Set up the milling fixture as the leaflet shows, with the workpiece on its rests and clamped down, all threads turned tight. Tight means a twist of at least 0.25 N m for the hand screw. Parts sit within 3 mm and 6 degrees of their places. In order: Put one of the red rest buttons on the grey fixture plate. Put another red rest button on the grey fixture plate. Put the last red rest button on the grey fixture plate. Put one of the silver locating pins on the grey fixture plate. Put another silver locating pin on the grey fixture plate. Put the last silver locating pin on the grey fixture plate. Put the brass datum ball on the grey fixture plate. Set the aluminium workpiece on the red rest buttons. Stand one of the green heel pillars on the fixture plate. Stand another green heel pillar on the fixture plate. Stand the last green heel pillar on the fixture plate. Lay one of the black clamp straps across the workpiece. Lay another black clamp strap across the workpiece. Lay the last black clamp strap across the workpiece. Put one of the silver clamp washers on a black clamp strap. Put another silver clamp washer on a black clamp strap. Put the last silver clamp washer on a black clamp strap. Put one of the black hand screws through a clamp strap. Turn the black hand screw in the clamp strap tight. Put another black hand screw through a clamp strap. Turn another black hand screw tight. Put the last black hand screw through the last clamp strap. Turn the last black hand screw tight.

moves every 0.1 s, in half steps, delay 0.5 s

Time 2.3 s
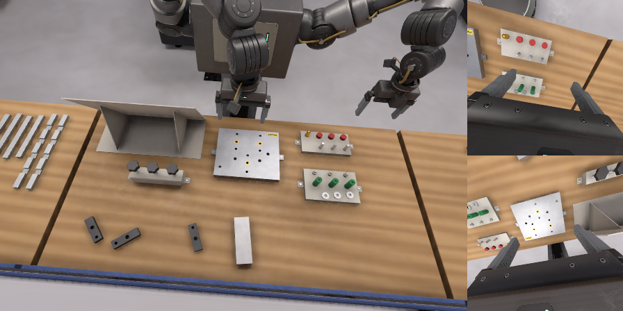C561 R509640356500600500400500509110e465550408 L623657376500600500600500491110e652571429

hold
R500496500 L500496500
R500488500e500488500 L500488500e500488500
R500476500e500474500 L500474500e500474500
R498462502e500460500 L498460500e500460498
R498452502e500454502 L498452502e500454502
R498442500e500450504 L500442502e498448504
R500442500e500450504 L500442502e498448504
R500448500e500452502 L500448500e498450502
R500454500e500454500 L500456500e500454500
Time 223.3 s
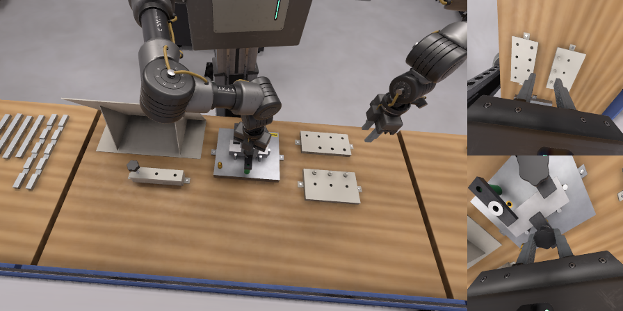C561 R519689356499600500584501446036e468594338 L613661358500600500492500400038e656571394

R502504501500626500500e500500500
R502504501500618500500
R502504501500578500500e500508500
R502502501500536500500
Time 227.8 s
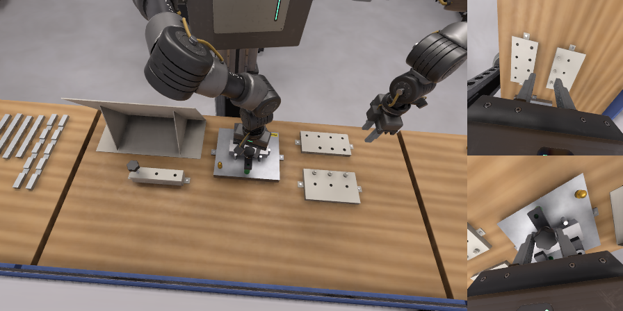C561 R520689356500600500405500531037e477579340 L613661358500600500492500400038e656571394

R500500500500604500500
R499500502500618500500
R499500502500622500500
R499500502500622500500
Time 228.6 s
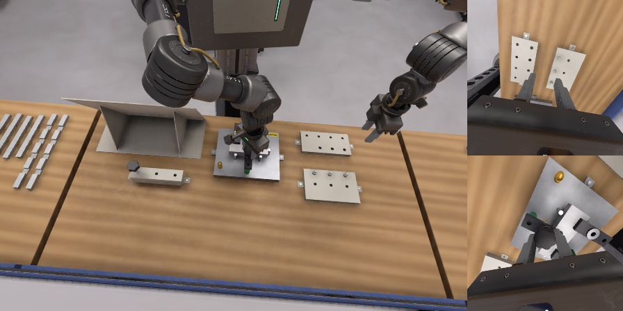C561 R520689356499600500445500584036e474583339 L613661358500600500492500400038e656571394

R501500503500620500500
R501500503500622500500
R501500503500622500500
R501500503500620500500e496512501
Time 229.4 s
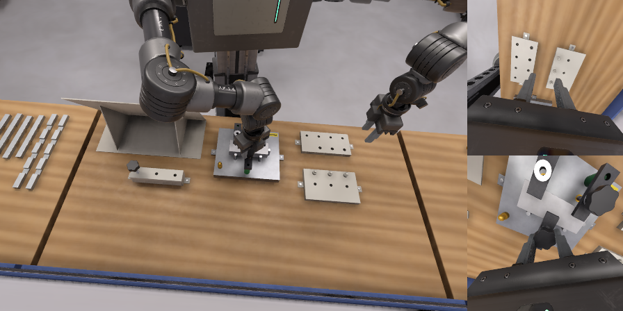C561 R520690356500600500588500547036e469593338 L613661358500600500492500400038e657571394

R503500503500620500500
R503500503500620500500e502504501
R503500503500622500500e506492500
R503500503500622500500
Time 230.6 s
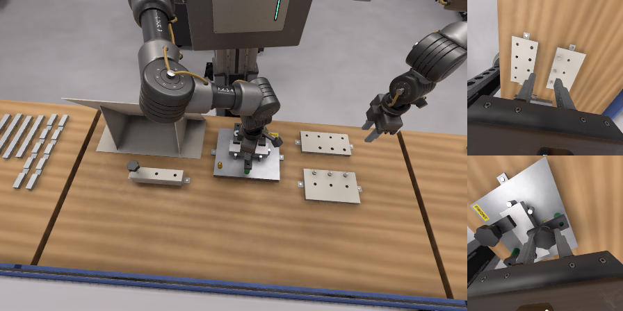C561 R519690356500600500461500408036e468595338 L613661358500600500492500400038e656571394

hold
R502500501500500500511
hold
hold
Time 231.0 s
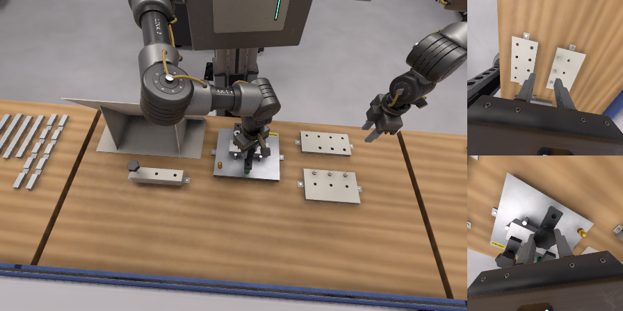C561 R519690356500600500419500441036e467597338 L613661358500600500492500400038e656571394

hold
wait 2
R500500500500472500500
R500500500500426500500e504484499
R500500500500390500500
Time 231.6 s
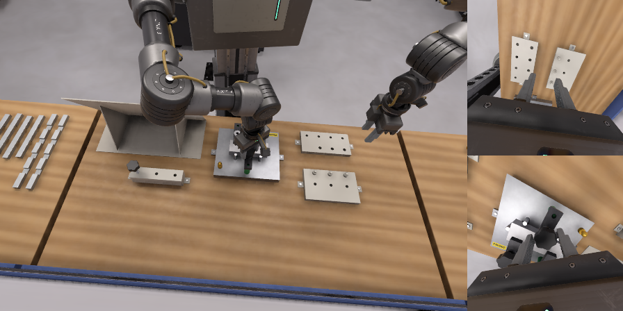C561 R520690356500600500419500441047e467597338 L613661358500600500492500400038e656571394

R500500500500374500500e511470499
R500500500500372500500
R500498500500372500500
R499498502500372500500e514470502
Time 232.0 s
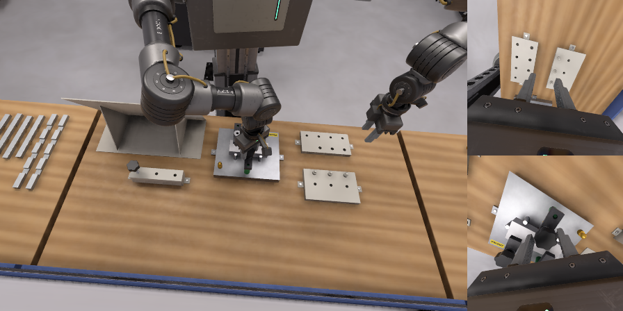C561 R520690356500600500427500432047e467597338 L613661358500600500492500400038e656571394

R499500502500372500500
R500500500500374500500
R500500500500372500500
R500500500500372500500e517474505
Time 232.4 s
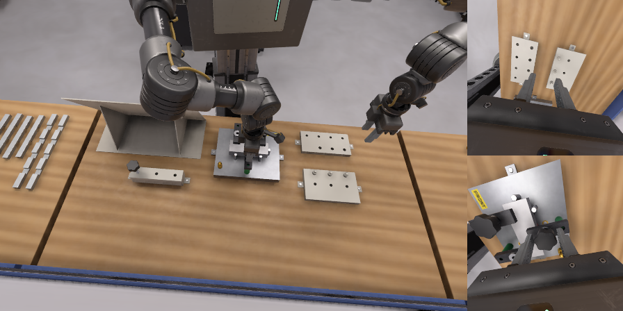C561 R520690356500600500502500400047e469592338 L613661358500600500492500400038e656571394

R497500501500372500500
R497498501500372500500
R499496502500372500500
R500500500500374500500e510492503
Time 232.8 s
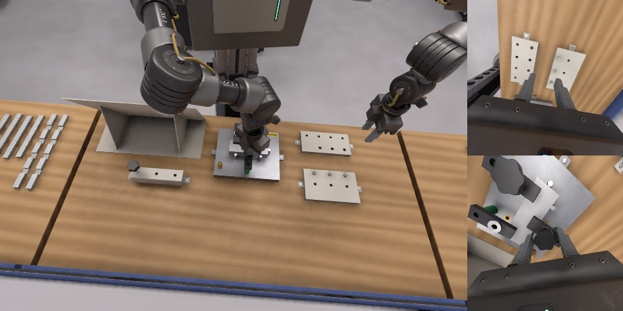C561 R520690356500600500578500437047e472587338 L613661358500600500492500400038e656571394

R501500498500372500500
R500500500500374500500e498506499
R498500499500372500500
R497500501500372500500e494508498
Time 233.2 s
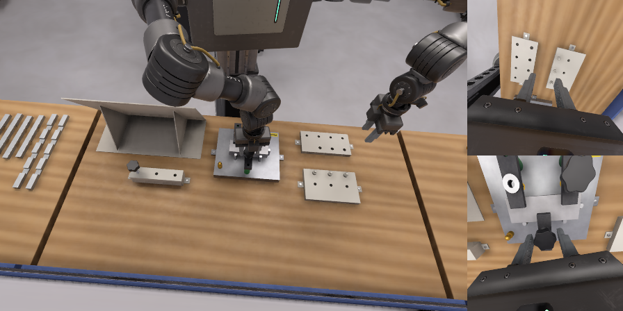C561 R520690356500600500598500520047e475582339 L613661358500600500492500400038e657571394

R499498497500372500500
R500500500500372500500e500504500
R500500500500372500500e500504500
R499500502502372501500
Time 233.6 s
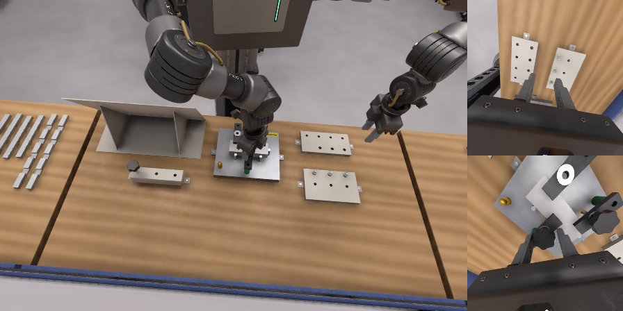C561 R520690356499600500549500587047e476580340 L613661358500600500492500400038e656571394

R500500500500372500500e500500500
R501500498500400500483
R500500500500446500500
R498500499500482500500
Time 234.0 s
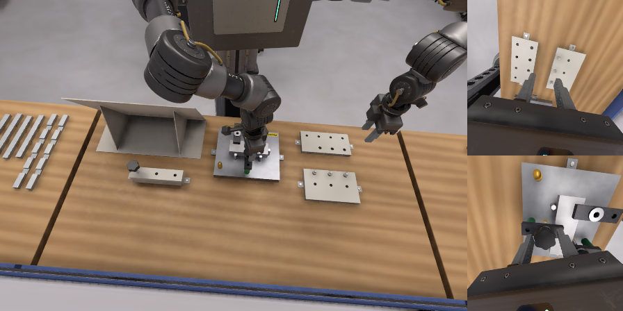C561 R520690356500600499464500593047e476580340 L613661358500600500492500400038e656571394

R500500500
hold
hold
R500500500500526500490
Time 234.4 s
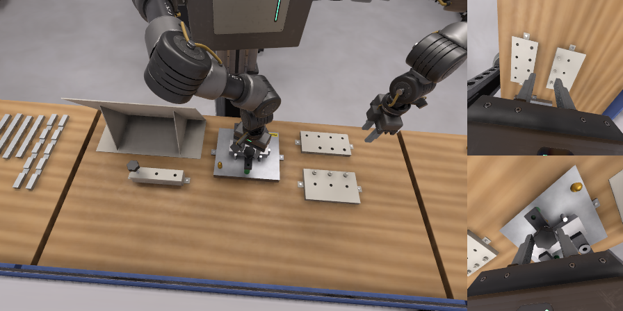C561 R520690356500600499410500543043e476581340 L613661358500600500492500400038e656571394

R500500500500572500500
R500500500501612498500
R500500500501628498500
R499500502500630500500
R499500502500628500500
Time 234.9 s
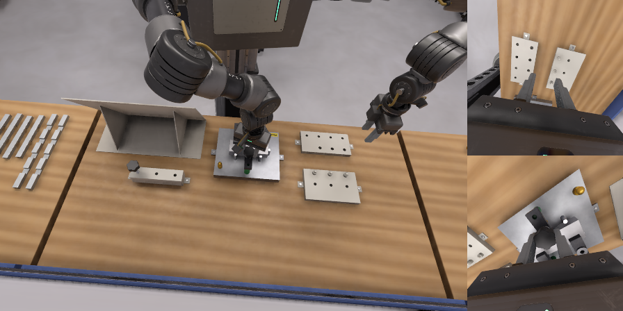C561 R520690356500600499409500541036e476580340 L613661358500600500492500400038e656571394

R499500502500628500500
R499500502500628500500
R501500503500628500500
R501500503500628500500e492520499
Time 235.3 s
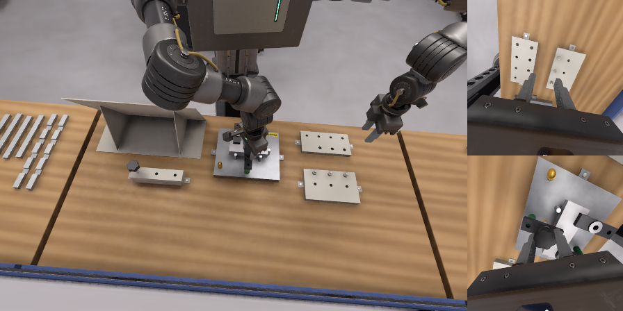C561 R520690356500600500459500591036e473585339 L613661358500600500492500400038e656571394

R501500503500628500500
R501500504500628500500e494514500
R501500504500630500500e502504501
R501500504500628500500
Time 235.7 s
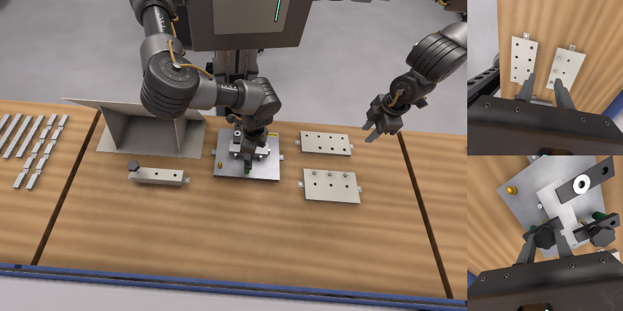C561 R520690356500600500544500590036e470591338 L613661358500600500492500400038e657571394

R503500505500628500500e502502501
R503500503500626500500e502500501
R503500503500626500500
R503500503500628500500e502500501
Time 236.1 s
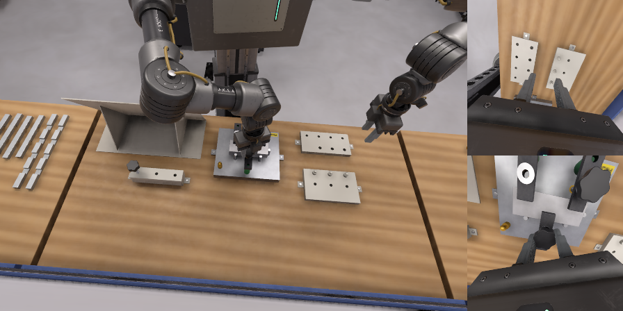C561 R520690355500600500597500524036e468595338 L613661358500600500492500400038e656571394

R503500503500628500500e508492501
R503500503500626500500
R504500501500628500500e506494500
R504500501500628500500
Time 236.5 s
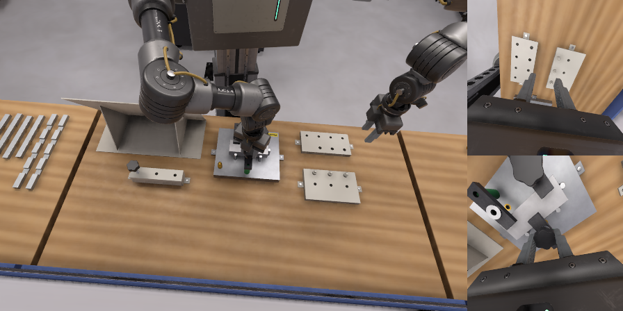C561 R519690355500600500581500441036e468595338 L612661358500600500492500400038e656571394

R504500501500628500500
R504500501500630500500e493524502
R504500501500602500500
R502500501500556500500
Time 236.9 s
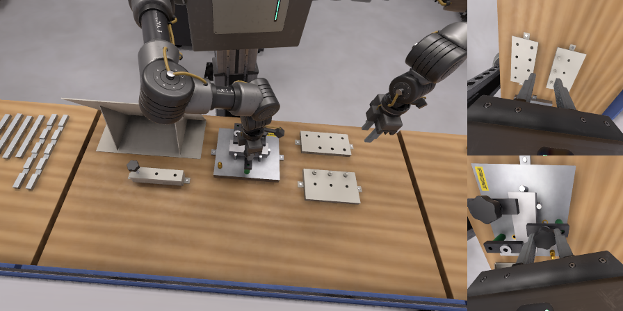C561 R519690356500600500506500400036e468595338 L613661358500600500492500400038e656571394

hold
hold
hold
R502500501500498500511
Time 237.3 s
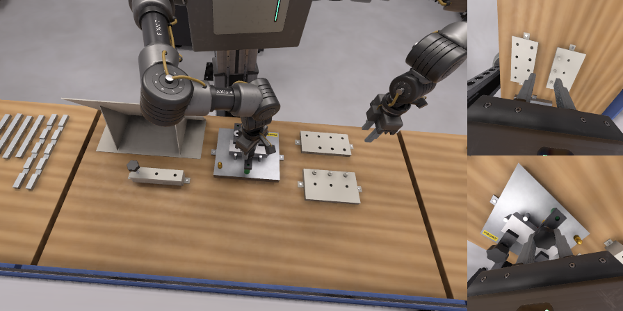C561 R519690356500600500428500430036e467597338 L613661358500600500492500400038e657571394

hold
hold
hold
R500500500500492500500
R500500500500452500500
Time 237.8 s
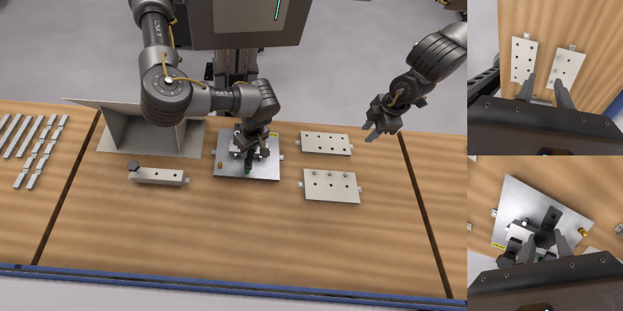C561 R519690356500600500419500442036e467599338 L613661358500600500492500400038e656571394

R500500500500406500500e509476499
R500500500500378500500
R500498500500374500500
R500498500500374500500
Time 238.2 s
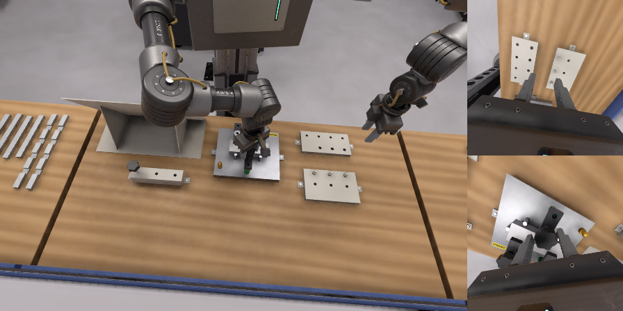C561 R520690356500600500419500441047e467599338 L613661358500600500492500400038e656571394

R500500500500374500500e510474501
R499500502500372500500
R499500502500372500500
R499500502500372500500e515472500
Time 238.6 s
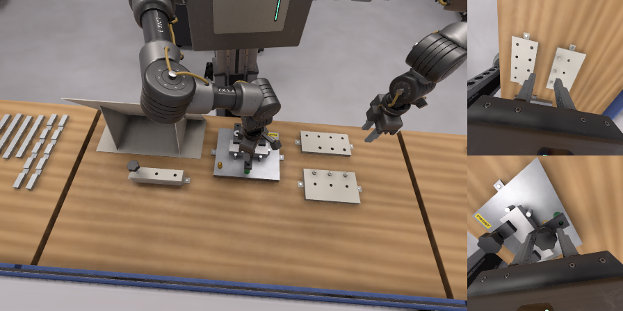C561 R520690356500600500469500405047e468595338 L613661358500600500492500400038e656571394

R500498500500372500500
R500498500500372500500
R500498500500372500500e519472506
R498500499500374500500
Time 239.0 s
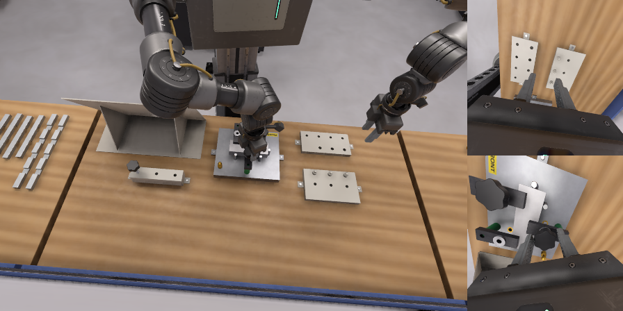C561 R520690356500600500543500410047e470590338 L613661358500600500492500400038e656570394

R497500501500372500500
R499500502500372500500e504492501
R500500500500370500500
R500500500500374500500e496504499
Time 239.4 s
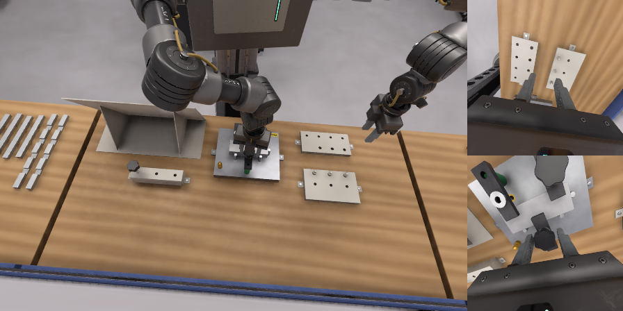C561 R520690356500600500599500486047e473585339 L613661358500600500492500400038e656571394

R498500499500372500500
R498500499500372500500e496508499
R499498497500372500500
R500500500502372501500e498504499
